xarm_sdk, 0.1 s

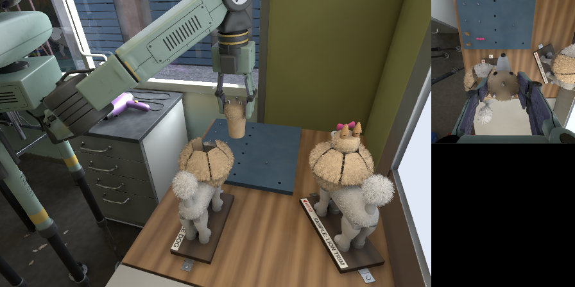R 732 -167 325, 1 -1 -100, 93 -38 1, 54. Base. Camera 664 -747 631, 2 82 -57, 100 -7 -7
arm.set_servo_cartesian([732.0, -167.4, 324.7, 179.2, 0.2, 67.9])
arm.set_gripper_position(384)
base.move(0.0, 0.0, 0.0)

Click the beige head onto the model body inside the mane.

arm.set_servo_cartesian([712.3, -174.3, 340.7, 179.8, 0.0, 67.4])
arm.set_gripper_position(351)
base.move(0.1, 0.0, 0.0)
